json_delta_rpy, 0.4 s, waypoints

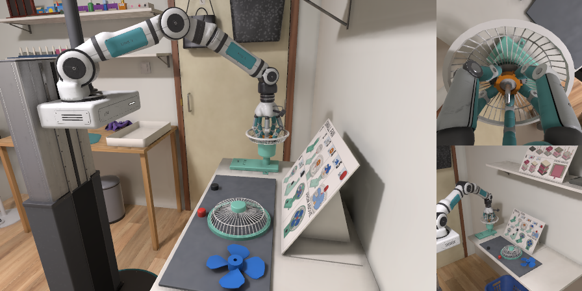R 693 282 1051, 0 0 -100, -96 29 0, 39, tips 0 -34 147, 27 -8 146, 15 19 146, -14 20 147, -26 -8 146. Base. Camera 683 -852 1405, -17 93 -33, 99 16 -3

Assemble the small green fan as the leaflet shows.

{"arm": {"position": {"x": 0.4, "y": -1.2, "z": 0.6}, "rotation": {"roll": -0.1, "pitch": 0.0, "yaw": -47.7}, "grip": 0.14, "thumb": {"thumb_x": 0.0, "thumb_y": 19.6, "thumb_z": -8.8}, "index": {"index_x": -20.3, "index_y": 5.2, "index_z": -9.9}, "middle": {"middle_x": -14.7, "middle_y": -17.5, "middle_z": -12.6}, "ring": {"ring_x": 13.8, "ring_y": -20.7, "ring_z": -13.9}, "little": {"little_x": 24.4, "little_y": 6.4, "little_z": -13.5}}}
